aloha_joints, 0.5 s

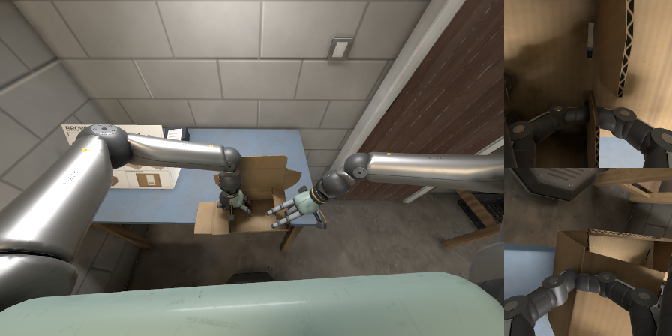R joints 85 61 -116 122 -43 5 39, 368 -158 81, -10 50 -86, -25 82 51, 0, tips 0 -18 141, 23 89 140, 0 -5 133, -23 93 137. L joints 82 16 -112 98 -71 -11 80, 441 65 19, -1 6 -100, 4 100 6, 0, tips 0 11 129, 23 -80 144, 0 -4 130, -23 -82 143. Torso joints 787. Base. Head -3 52. Camera 128 -5 707, 61 -3 -79, -5 -100 0
[1.429, 0.273, -1.953, 1.704, -1.236, -0.191, 1.394, 0.00, 0.000, 0.011, 0.129, 0.023, -0.080, 0.144, 0.000, -0.004, 0.130, -0.023, -0.082, 0.143, 1.488, 1.073, -2.020, 2.132, -0.759, 0.080, 0.672, 0.00, 0.000, -0.018, 0.141, 0.023, 0.089, 0.140, 0.000, -0.005, 0.133, -0.023, 0.093, 0.137, 0.787, 0.000, 0.000, 0.000, -0.054, 0.906]

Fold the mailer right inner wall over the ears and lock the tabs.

[1.413, 0.201, -1.980, 1.640, -1.277, -0.194, 1.429, 0.00, 0.000, -0.008, 0.115, 0.023, -0.078, 0.145, 0.000, 0.023, 0.105, -0.023, -0.079, 0.144, 1.323, 1.234, -2.008, 2.075, -0.500, 0.276, 0.690, 0.47, 0.000, -0.029, 0.145, 0.023, 0.103, 0.129, 0.000, 0.050, 0.148, -0.023, 0.102, 0.129, 0.786, 0.000, 0.000, 0.000, -0.057, 0.904]
